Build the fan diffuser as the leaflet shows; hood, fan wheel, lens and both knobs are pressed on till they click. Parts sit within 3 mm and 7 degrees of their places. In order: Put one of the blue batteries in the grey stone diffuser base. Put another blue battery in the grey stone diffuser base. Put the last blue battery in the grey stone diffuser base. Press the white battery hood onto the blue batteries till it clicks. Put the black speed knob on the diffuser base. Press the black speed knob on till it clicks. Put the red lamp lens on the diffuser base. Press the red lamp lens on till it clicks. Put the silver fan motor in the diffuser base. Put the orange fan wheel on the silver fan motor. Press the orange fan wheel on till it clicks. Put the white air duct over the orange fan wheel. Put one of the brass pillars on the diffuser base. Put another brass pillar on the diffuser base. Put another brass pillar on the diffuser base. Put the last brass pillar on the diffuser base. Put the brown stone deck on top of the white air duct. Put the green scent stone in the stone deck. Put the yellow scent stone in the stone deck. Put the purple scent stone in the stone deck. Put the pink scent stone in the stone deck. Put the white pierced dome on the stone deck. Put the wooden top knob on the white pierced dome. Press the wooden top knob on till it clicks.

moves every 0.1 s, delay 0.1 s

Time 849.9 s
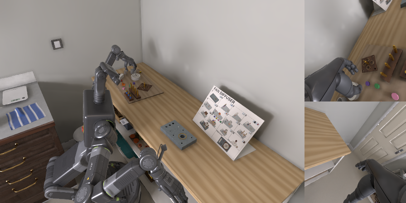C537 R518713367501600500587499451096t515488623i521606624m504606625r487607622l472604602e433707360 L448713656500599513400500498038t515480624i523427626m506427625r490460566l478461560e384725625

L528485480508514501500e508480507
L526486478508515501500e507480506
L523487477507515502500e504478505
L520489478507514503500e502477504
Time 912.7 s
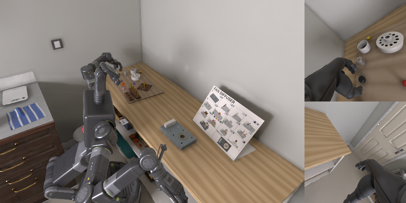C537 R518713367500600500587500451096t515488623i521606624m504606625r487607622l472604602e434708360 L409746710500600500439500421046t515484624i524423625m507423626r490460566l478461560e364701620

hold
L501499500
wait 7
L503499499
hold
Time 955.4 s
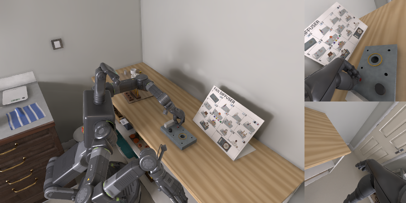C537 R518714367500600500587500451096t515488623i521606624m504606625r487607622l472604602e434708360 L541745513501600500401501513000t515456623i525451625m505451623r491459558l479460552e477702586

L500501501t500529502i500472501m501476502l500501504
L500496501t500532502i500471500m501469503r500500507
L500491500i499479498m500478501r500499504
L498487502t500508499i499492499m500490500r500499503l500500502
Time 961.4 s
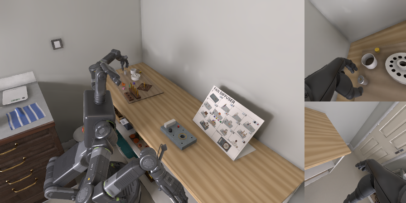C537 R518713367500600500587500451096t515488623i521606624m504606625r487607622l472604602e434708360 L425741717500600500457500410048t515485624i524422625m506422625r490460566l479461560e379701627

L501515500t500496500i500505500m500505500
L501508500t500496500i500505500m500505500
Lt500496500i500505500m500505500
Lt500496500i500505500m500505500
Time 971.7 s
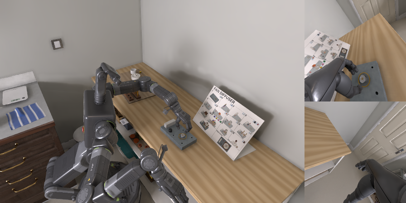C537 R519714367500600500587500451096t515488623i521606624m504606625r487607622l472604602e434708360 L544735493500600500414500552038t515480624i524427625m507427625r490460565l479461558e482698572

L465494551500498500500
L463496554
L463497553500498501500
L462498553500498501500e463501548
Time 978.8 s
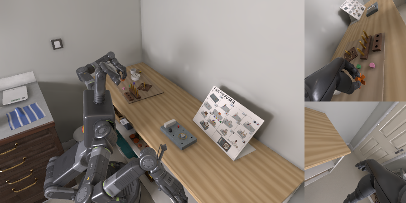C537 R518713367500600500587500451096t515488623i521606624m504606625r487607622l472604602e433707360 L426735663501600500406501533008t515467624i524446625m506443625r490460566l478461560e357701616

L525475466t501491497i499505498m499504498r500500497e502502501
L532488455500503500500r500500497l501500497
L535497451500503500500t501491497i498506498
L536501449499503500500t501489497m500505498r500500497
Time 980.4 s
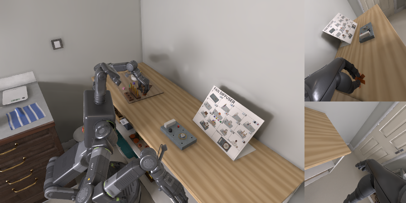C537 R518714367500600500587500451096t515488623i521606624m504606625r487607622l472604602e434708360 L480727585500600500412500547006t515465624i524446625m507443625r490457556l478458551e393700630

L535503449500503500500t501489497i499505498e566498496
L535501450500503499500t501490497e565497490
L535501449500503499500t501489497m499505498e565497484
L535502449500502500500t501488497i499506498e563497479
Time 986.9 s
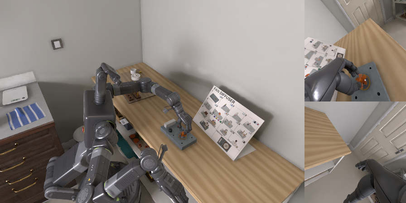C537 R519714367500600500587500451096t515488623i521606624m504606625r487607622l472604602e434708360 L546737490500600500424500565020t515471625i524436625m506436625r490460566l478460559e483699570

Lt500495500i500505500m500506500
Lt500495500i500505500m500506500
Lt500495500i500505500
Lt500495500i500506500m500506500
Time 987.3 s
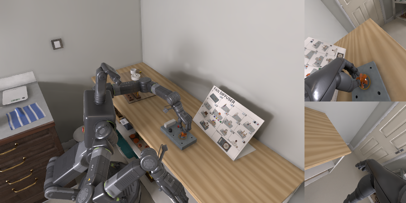C537 R519714367500600500587500451096t515488623i521606624m504606625r487607622l472604602e434708360 L546736490500600500424500565006t515463625i524443626m506443626r490460566l478460559e483699570

Lt500495500i500506500m500505500
L499501501t500494498i499503499m500504499
L499503501t501488496i498506498m500506497r500500498l501500498
L499505501t501484494i498508497m499508496r500500497
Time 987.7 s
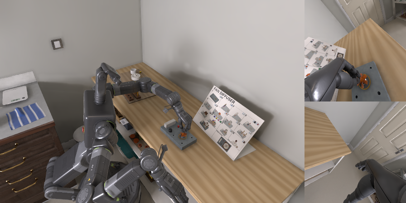C537 R519714367500600500587500451096t515488623i521606624m504606625r487607622l472604602e434708360 L546737490500600500424500565000t515458625i524448626m506448626r490460566l478460559e483699570

L498505501t501491497i499505498m500505498l501500497
L498506501t500497499i500502499m500502499r500500497
L499509501t501494498i499503499m500502499r500500497l500500498
L499512501t500493498l500500498
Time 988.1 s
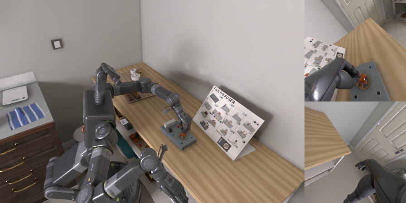C537 R519714367500600500587500451096t515488623i521606624m504606625r487607622l472604602e434708360 L546738490500600500424500565000t515457624i524449625m506451624r490460563l479460557e483700570

L498514501t501491497i499505498r500499498l500499498
L499515501t501490497m500503500
L499516501t501489496i499505498m500503499
Lt501488496i498505498m500504499r499499499l500500499
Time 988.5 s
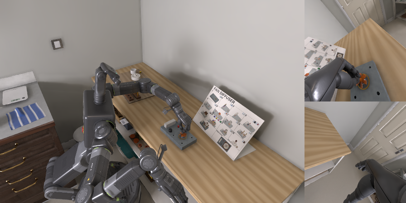C537 R518714367500600500587500451096t515488623i521606624m504606625r487607622l472604602e434708360 L546738490501600500424501565000t515457624i524450625m506451623r490459560l479460554e483701570

Lt501486495i498506498r499499498
hold
Lt502484494i498507497m500505498r500499498l500499499
Lt502485494i498506497
L499511501t501499499i500494501m500493502r500500501l500500501e500501500
L499506500t500526502i503474503m501471504r500500503l501502503
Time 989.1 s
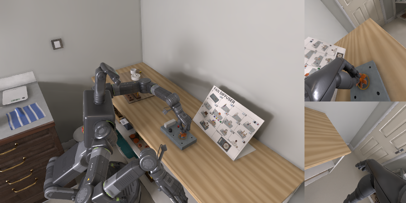C537 R518714367500600500587500451096t515488623i521606624m504606625r487607622l472604602e434708360 L546739490501600500424501565000t515456624i524450625m506451623r490458558l478459553e483701570

L500501500t500544501i502462502m501461504r500501505l501503504
L499496500t500549500i500467500m501455502l501501505
L499492501t501537497i498476497m499474498
L497487504t500513498m499489498r500500502l500500503
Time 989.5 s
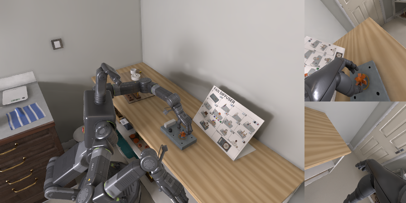C537 R519714367500600500587500451096t515488623i521606624m504606625r487607622l472604602e434708360 L546739490500600501424499565062t515492626i526416628m507414627r490459562l479461557e483700570

L492486517500496500500t500501500r500500502
L486486532500492500500
L480491547500489499500r500501501e483493543
L475497556500486499500r500501501e477495551
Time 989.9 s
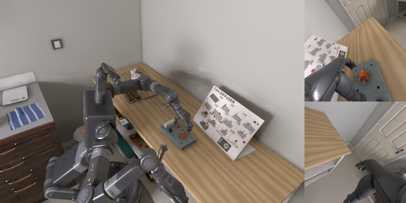C537 R519714367500600500587500451096t515488623i521606624m504606625r487607622l472604602e434708360 L543734496500600500421500561086t515504624i524404625m506403625r490459564l479461560e481697576

L474500560500485500500t500499500e473497550
L474501559500485501500r500500501e470500547
L474499559500485500500r500500501e466499544
L474500560500485500500e462501543
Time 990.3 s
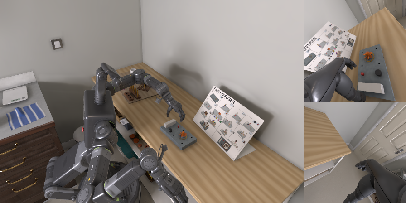C537 R519714367500600500587500451096t515488623i521606624m504606625r487607622l472604602e434708360 L533733521501600500410501543084t515503624i524404625m506403625r490460565l479461560e469696598

L474499561500485500500e460500538
L474500561501485500500
L474500559501485500500
L474500559500485501500
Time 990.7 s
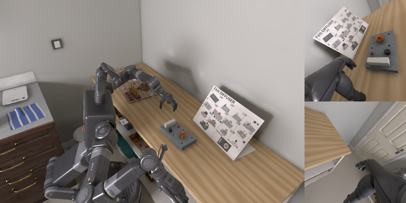C537 R519714367500600500587500451096t515488623i521606624m504606625r487607622l472604602e434708360 L522733546502600500402502522084t515503624i524404625m506403625r490460566l479461560e451697615

L474500560500485501500
L474500560500485500500e448499522
L474500560501485500500
L474499559501486500500
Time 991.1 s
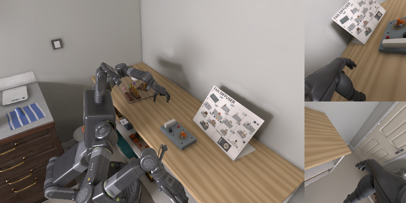C537 R519714367500600500587500451096t515488623i521606624m504606625r487607622l472604602e434708360 L511733571502600501400502499084t515503624i524404625m506403625r490460566l479461560e430698626

L474500561500485500500
L475500560500485500500
L475500560501485500500
L475500559501485500500
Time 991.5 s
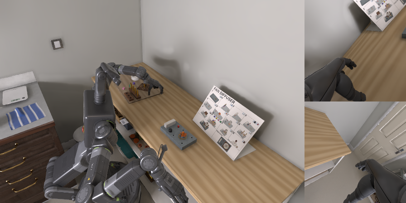C537 R518714367500600500587500451096t515488623i521606624m504606625r487607622l472604602e434708360 L500733596502600501403502478084t515503624i524404625m506403625r490460566l479461560e408699630

L475500560500485500500
L475500560500485500500
L475501560501485500500
L475500560501485499500
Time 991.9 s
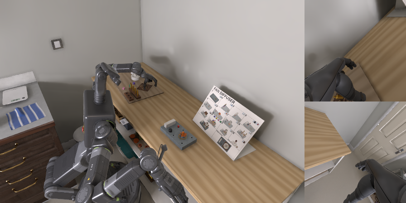C537 R518714367500600500587500451096t515488623i521606624m504606625r487607622l472604602e434708360 L489733621502600502410503457084t515503624i524404625m506403625r490460566l479461560e391700630

L475500559500485499500
L475500559500485500500
L475500560501485500500
L476500559501485500500e490502498
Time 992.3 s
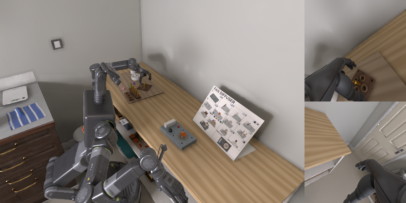C537 R518714367500600500587500451096t515488623i521606624m504606625r487607622l472604602e434708360 L478734646502600502421503438084t515503624i524404625m506403625r490460566l479461560e380700627

L475500559501485500500e494502499
L475500559500485500500e497501499
L476499559500485499500e502500502
L476500559501485500500e507501502
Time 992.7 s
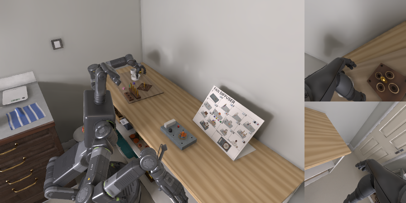C537 R518713367500600500587500451096t515488623i521606624m504606625r487607622l472604602e434708360 L467734672502600503437504423084t515503624i524404625m506403625r490460566l479461560e377700626

L476500559501485500500
L476500559501485500500
L476500560501485500500
L477500558501485500500
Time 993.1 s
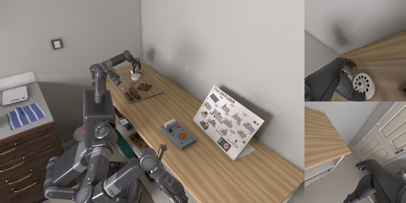C537 R518713367500600500587500451096t515488623i521606624m504606625r487607622l472604602e434708360 L456734697502600503455504411084t515503624i524404625m506403625r490460566l479461560e382700628

L478503555501485499500
L482506547502487500500
L489515529
L497520511501498500500
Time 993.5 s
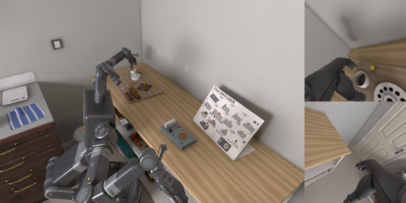C537 R518713367500600500587500451096t515488623i521606624m504606625r487607622l472604602e434708360 L446736720501600504475504403084t515503624i524404625m506403625r490460566l479461560e395700630

L500514502
hold
hold
L501499499
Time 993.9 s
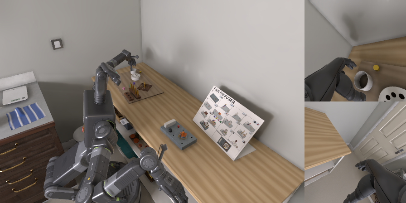C537 R518713367500600500587500451096t515488623i521606624m504606625r487607622l472604602e434708360 L445741723501600504477505403084t515503624i524404625m506403625r490460566l479461560e397701630

hold
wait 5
L502500499
hold
L502500499
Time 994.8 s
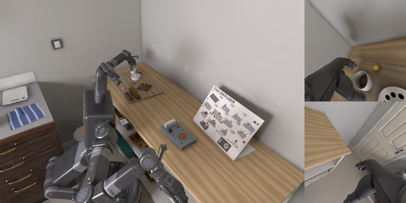C537 R518713367500600500587500451096t515488623i521606624m504606625r487607622l472604602e434708360 L445742723501600505477505403084t515503624i524404625m506403625r490460566l479461560e397702630

hold
hold
L500508499t500498500i500503500m500502500
L501517499t500495500i500506500m500505500
L500519499m500505500
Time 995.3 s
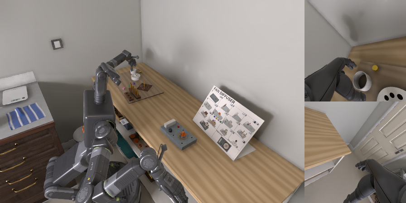C537 R518713367500600500587500451096t515488623i521606624m504606625r487607622l472604602e434708360 L446743722502600505476505403083t515502624i524404625m506403625r490460566l479461560e397702630

L500514499t500496500i500506500m500505500
L500507500t500496500i500506500m500505500
Lt500496500i500506500m500505500
Lt500496500i500506500m500505500
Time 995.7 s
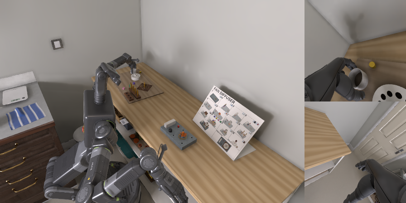C537 R518713367500600500587500451096t515488623i521606624m504606625r487607622l472604602e434708360 L446750722501600505477505403071t515497624i524412625m506410625r490460566l479461560e397703630

Lt500496500i500505500m500505500
Lt500496500i500505500m500505500
Lt500496500i500505500m500505500
Lt500496500i500505500m500505500
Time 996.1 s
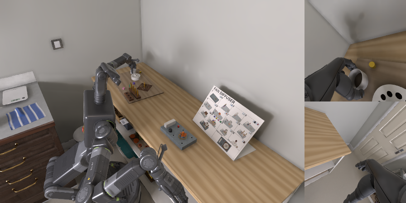C537 R518713367500600500587500451096t515488623i521606624m504606625r487607622l472604602e434708360 L446750722501600505477505403060t515492624i524419625m506416625r490460566l479461560e397703630

Lt500501500i499500500m500505500
Li500499500m500505500
Lt500498500i500501500m500501500
L500498499t500490500i500504500m500502500r500500499l500500499
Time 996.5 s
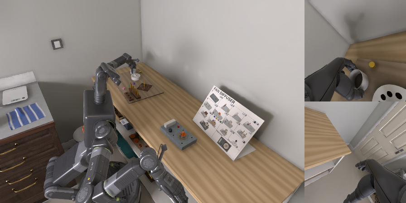C537 R518713367500600500587500451096t515488623i521606624m504606625r487607622l472604602e434708360 L446750722501600505477505403057t515493624i524420625m506422625r490460566l479461560e397703630

L500497499t500484499i499507500m500504499r500500497l501500497
L500494500t500484498i499507499m500506498
L500489500t501484498i499509499m500508498r500500497
L501475499r500500497l501499497e502493501
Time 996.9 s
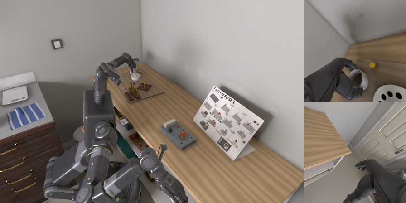C537 R518713367500600500587500451096t515488623i521606624m504606625r487607622l472604602e434708360 L446748722502600505477505403053t515489624i524421625m506421625r490460563l479461557e397703630

L502462497e501489500
L506458486500502500500r500500497
L511464472500506501500r500500497l500500498
L517478457500509501500
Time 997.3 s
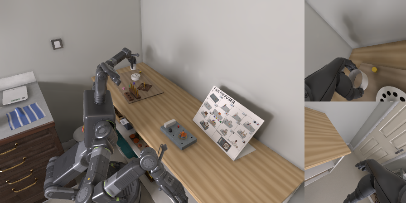C537 R518714367500600500587500451096t515488623i521606624m504606625r487607622l472604602e434708360 L448734719502600505474505403053t515489624i524421625m506421625r490460560l479460555e396700630

L523491447500511500500r500499497l500500498
L525499442500512500500
L525500441499512500500
L525500440499512500500r499499499l500499499
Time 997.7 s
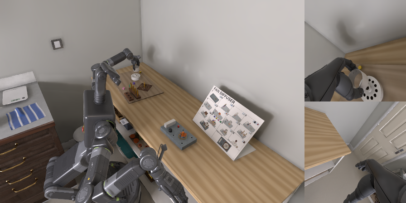C537 R518713367500600500587500451096t515488623i521606624m504606625r487607622l472604602e434708360 L457730697502600506460506409053t515489624i524421625m506421625r490459557l479460552e384700628

L526500440499513500500
L526500440499513500500
L527500440499513500500r500499499l500499499
L526500440499512500500
